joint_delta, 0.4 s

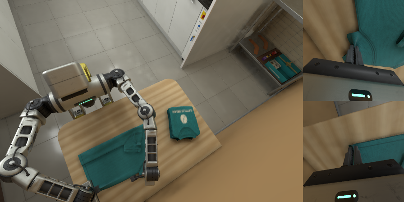R joints 113 24 -121 73 -64 77 -50, 543 -156 817, 2 0 -100, -100 0 -2, 6. L joints 101 10 -107 40 -72 88 -89, 608 135 823, 2 0 -100, -89 46 -2, 3. Torso joints 228. Base. Camera 534 67 1768, -30 30 -91, 49 86 12

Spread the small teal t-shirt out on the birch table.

R532526497566475472540502 L545548500607497490628497 B500500500
